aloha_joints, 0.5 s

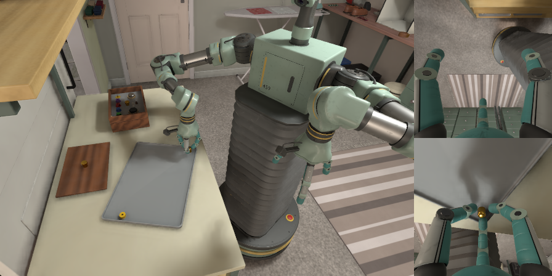R joints 68 48 -85 126 -144 109 2, 382 -201 28, 0 0 -100, -76 -65 0, 25, tips 0 -21 146, 18 10 147, -18 10 146. L joints 102 60 -82 129 -117 124 -62, 363 270 240, 0 0 -100, 0 -100 0, 142, tips 0 82 147, 71 -41 147, -71 -41 147. Torso joints 391. Base. Camera 870 397 764, -53 -53 -66, -72 69 3
[1.777, 1.046, -1.436, 2.256, -2.048, 2.169, -1.086, 1.00, 0.000, 0.082, 0.147, 0.071, -0.041, 0.147, -0.071, -0.041, 0.147, 1.187, 0.831, -1.479, 2.200, -2.512, 1.901, 0.034, 0.17, 0.000, -0.021, 0.146, 0.018, 0.010, 0.147, -0.018, 0.010, 0.146, 0.391, 0.000, 0.000, 0.000]

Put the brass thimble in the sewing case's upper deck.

[1.777, 1.046, -1.435, 2.256, -2.048, 2.169, -1.086, 1.00, 0.000, 0.082, 0.147, 0.071, -0.041, 0.147, -0.071, -0.041, 0.147, 1.174, 0.830, -1.484, 2.184, -2.519, 1.885, 0.029, 0.18, 0.000, -0.020, 0.147, 0.018, 0.010, 0.146, -0.018, 0.010, 0.146, 0.391, 0.000, 0.000, 0.000]
